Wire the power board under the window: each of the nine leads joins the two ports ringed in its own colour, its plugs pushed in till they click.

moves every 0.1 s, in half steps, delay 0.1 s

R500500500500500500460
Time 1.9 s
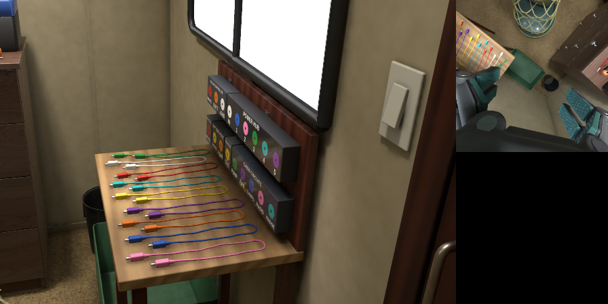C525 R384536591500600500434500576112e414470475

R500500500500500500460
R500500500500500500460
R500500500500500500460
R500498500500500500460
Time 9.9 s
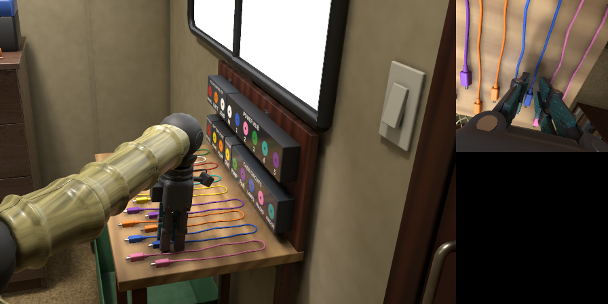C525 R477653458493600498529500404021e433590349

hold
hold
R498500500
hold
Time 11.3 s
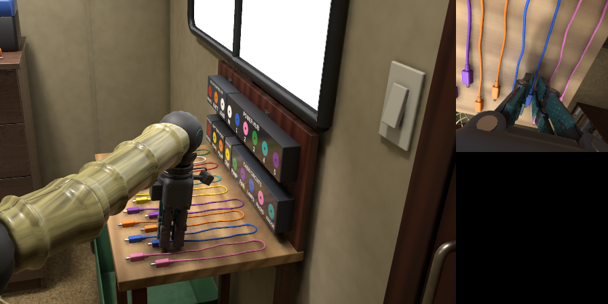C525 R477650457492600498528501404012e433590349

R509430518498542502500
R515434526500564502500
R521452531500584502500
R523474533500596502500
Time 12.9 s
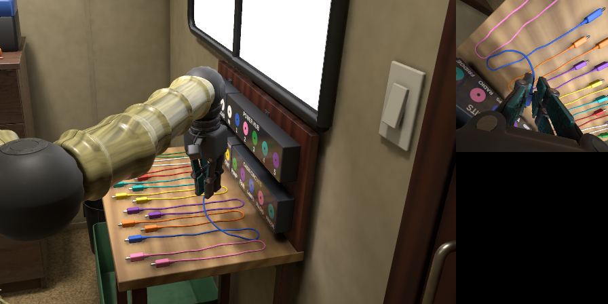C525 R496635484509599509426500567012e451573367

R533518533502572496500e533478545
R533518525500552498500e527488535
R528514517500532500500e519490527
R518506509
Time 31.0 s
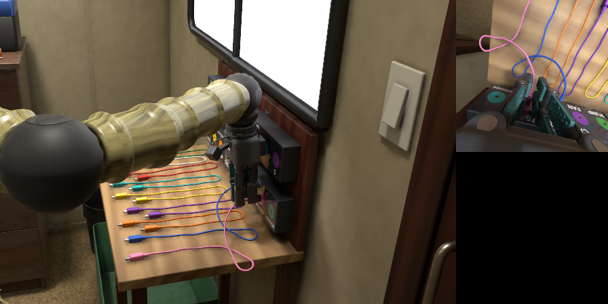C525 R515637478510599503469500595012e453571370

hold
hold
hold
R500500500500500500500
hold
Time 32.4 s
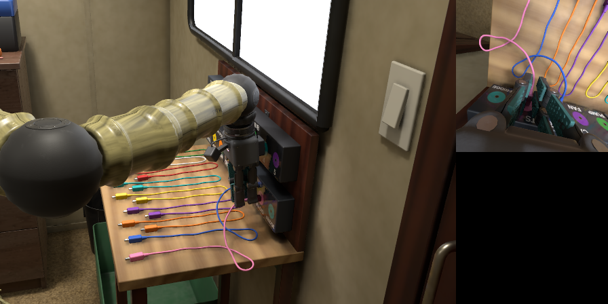C525 R515637478512599504468500595017e453571370

hold
R498498502
R494494500
R488486498500500498500
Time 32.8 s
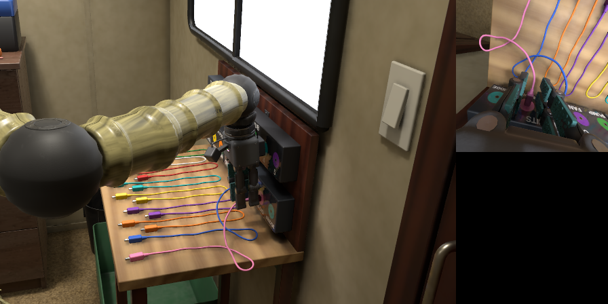C525 R514637478512599504468500595026e453572369

R478470493502496498500
R460444491500486500500
R446422490500470500500
R444406496500446500500
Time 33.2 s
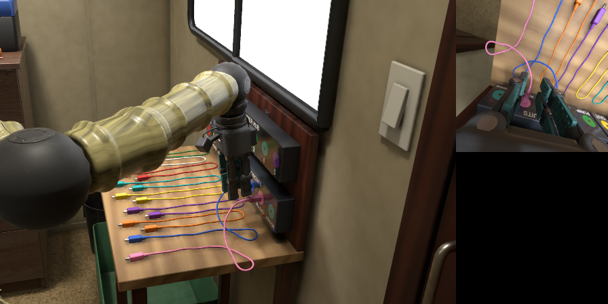C525 R507627476512599506458500591026e449574364

R448400504500422500500
R454406511498406500500
R458420515498396500500
R457440517498390502500
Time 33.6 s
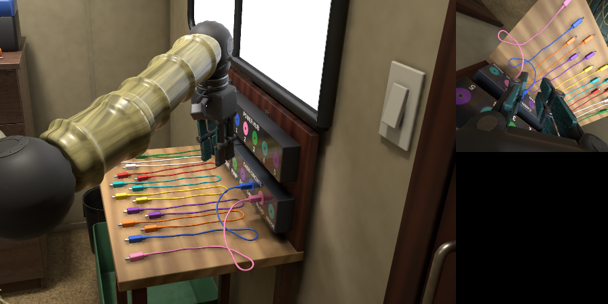C525 R497607477508599512411501546026e447574362

R457460517498390502500
R457480517500388500500
R457496517500388500500
R458508515500388500500
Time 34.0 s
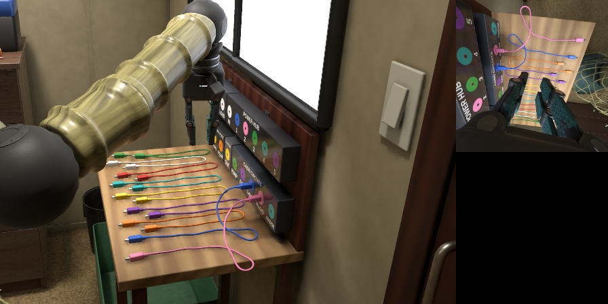C525 R488602480497599513406502466026e448571364

R459522517498390500500
R459544517498388500500
R458568515500388502500
R458590513500388502500e514508514
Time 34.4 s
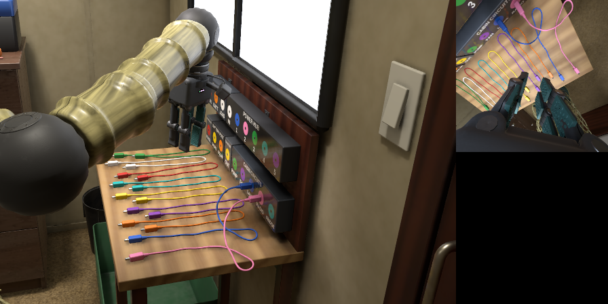C525 R479612484489599506461501408026e450569367

R462598513500394500500
R466604515500404500500
R470600513500420500500
R478590507500446500500
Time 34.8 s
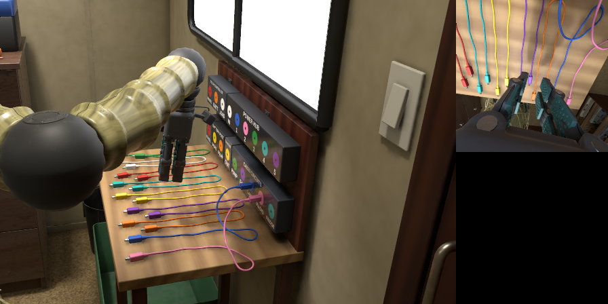C525 R472633487488599496530500405026e454569372

R488572504502468500500
R496550502502486500500
R498528500
R498510500
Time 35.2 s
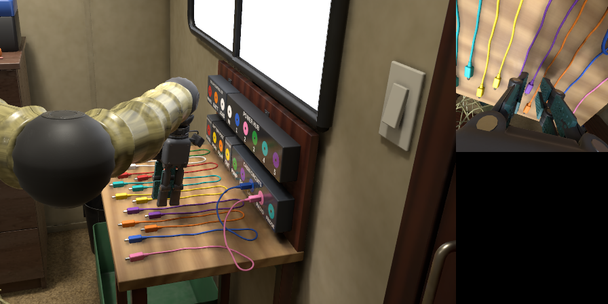C525 R471645487488599495544501410026e456570373

hold
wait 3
R500500502
hold
R500500502
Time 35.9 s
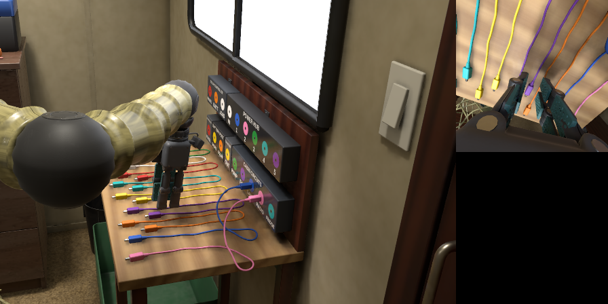C525 R471646487488599495544501410026e456570373

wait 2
R500504500500500500491
R500512500498500500500
R500524500
R500532500
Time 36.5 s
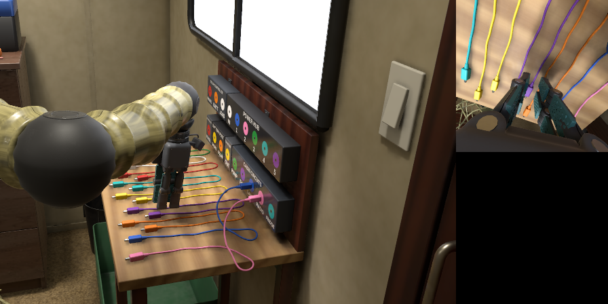C525 R471648487488599495544500410017e456570374

R500526500
R500516500500502498500
R500508500
hold
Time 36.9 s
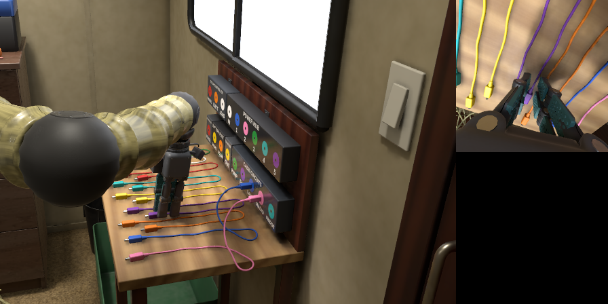C525 R471653487489599494543500410017e457571375

hold
R498498500500500500483
hold
hold
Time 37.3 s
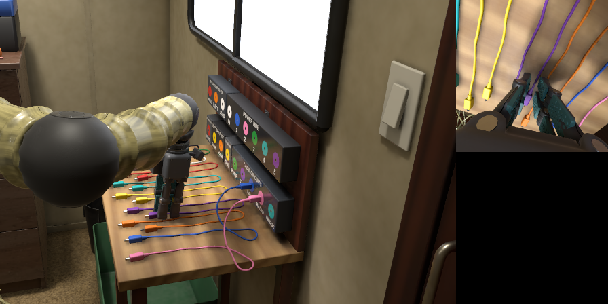C525 R471653487489599494543500410013e457571375

hold
hold
hold
R500488502
R500474502
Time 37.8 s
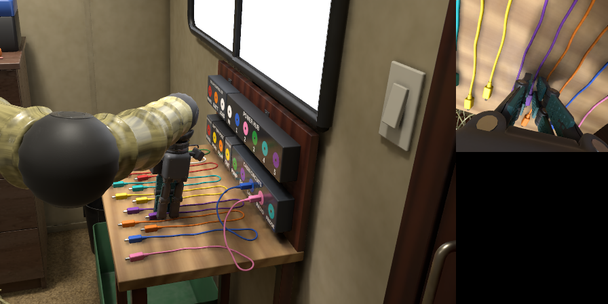C525 R471653487489599494543500410012e457571375

R502452504500510500500
R504432506498524500500
R512422510498548500500e496492496
R518424515500570500500e496494498
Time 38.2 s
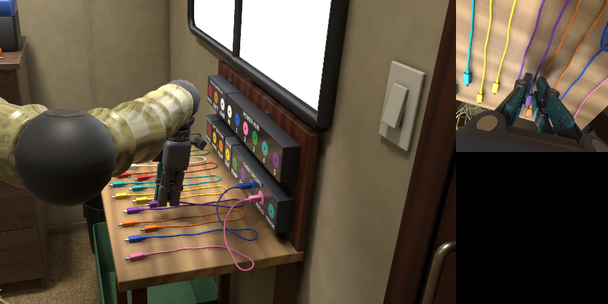C525 R472641488489599496531499405012e456569373

R522442517500592502500e496496496
R525462519500604500500e496496494
R525484519500608500500e498498500
R525496519500606500500e498500498
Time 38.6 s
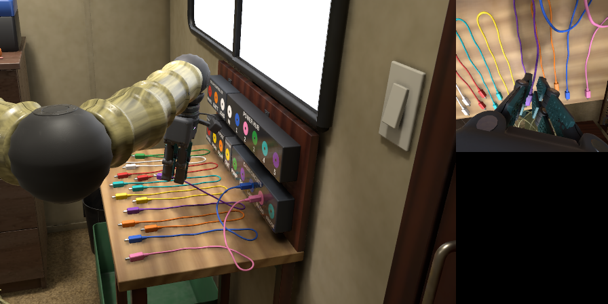C525 R477630491488599504463499407012e455568373

R525500519500604500500e500502500
R525500519500602498500
R525498519500600498500
R524498517500602498500
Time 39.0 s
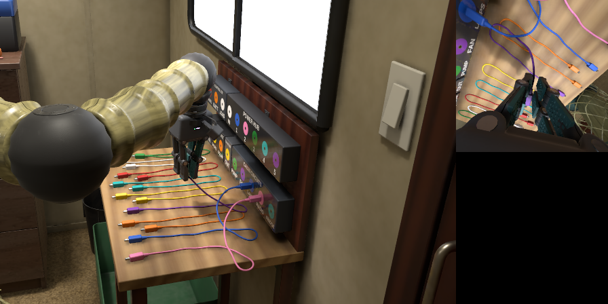C525 R482631495494599511409499458012e455568373

R524498517500600498500
R524500517500598498500
R524502517500598498500e511490518
R524502517500596498500e513490520
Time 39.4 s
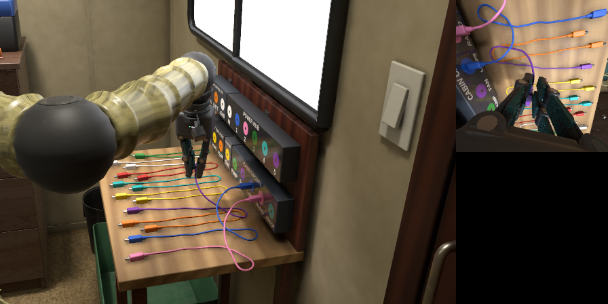C525 R488631499504599512405500530012e457565376

R526506517500596498500
R529516519500590498500
R533526519500582500500
R536526517500562498500
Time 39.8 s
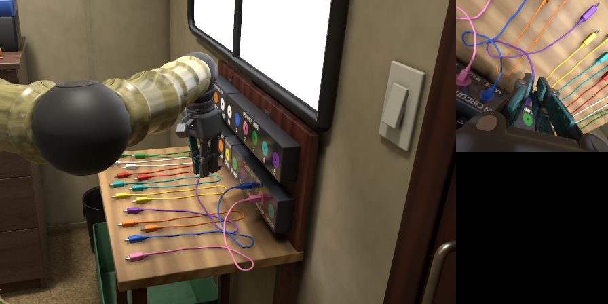C525 R494633502511599507445501584012e461561384

R532520515500538498500
R522510509500518498500
R512502504
R504500502
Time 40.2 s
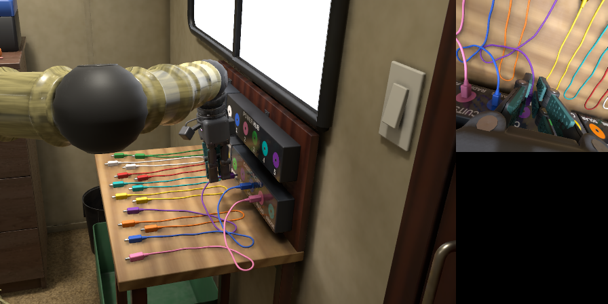C525 R500637505513599503468501595012e464559388

Re500508496
hold
hold
hold
